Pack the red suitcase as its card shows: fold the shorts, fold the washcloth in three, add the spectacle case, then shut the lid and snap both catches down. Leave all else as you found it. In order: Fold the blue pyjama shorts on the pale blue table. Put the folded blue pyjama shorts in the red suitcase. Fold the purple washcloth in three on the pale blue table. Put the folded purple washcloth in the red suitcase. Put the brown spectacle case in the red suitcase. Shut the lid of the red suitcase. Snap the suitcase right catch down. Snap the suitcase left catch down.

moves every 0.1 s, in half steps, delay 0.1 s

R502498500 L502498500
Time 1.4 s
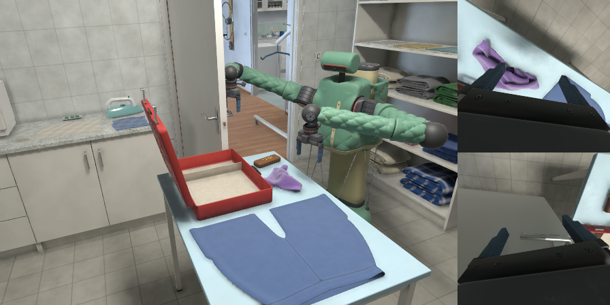C525 R497651729500600500563500422110e509614853 L586676601500600500563500422110e708638572

R504494501 L502494500
R502488500e496490489 L502488500e490494500
R502478500e496480491 L502480500e492484500
R504470503e494472491 L502470500e492476498
R504462503e494464491 L502462500e490468498
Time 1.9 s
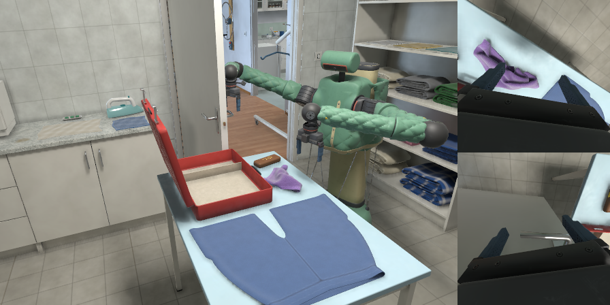C525 R497648729500600500563500422110e509612853 L586674601500600500563500422110e708636572

R502454500e494456489 L502454502e490460500
R502448500e497452487 L502448502e490456500
R502440500e497452487 L502440500e490456500
R502448500e495458487 L504448501e490460500
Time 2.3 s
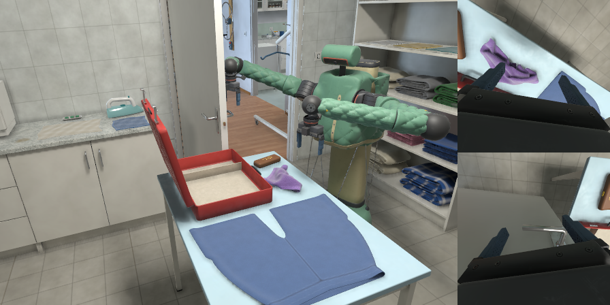C525 R497639729500600500563500422110e509603853 L586664602500600500563500422110e708627572

R502454500e494458489 L502454500e490460500
R502456500e494456489 L502458500e490460500
R502450500e496454489 L502452500e490458500
R504452501e496458489 L502452500e490462500
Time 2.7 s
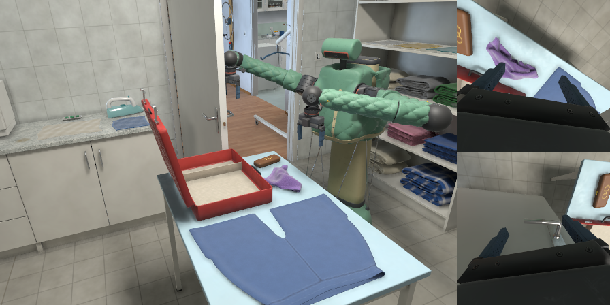C525 R497629729500600500563500422110e509593853 L586654601500600500563500422110e708618572

R504460501e494464489 L502460500e490468500
R502464500e494464489 L502464502e490468498
R502458500e494460489 L502458502e490462500
R502456500e494460489 L502456500e490462500
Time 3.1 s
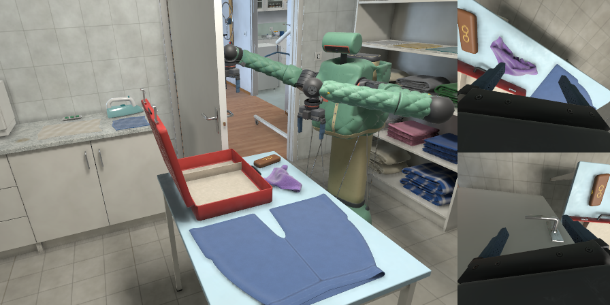C525 R497620729500600500563500422110e509585853 L586645601500600500563500422110e708610572

R504458501e494460489 L504458501e490464500
R504456501e496458489 L504456501e490462500
R502460502e496460489 L502460500e490466500
R502462502e494464489 L502462500e490468500
